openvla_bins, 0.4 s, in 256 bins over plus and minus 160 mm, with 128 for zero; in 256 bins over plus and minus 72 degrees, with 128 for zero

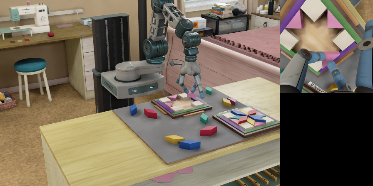R 256 -16 1940, 2 93 38, 90 -19 40, 14, tips 0 -16 158, 116 0 145, 0 16 158, -111 0 149. Base. Camera 825, -3 -92 -38

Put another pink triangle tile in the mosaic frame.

136 134 136 129 129 128 0 128 128 128 128 128 128 128 128 128 128 128 128 128 128 128
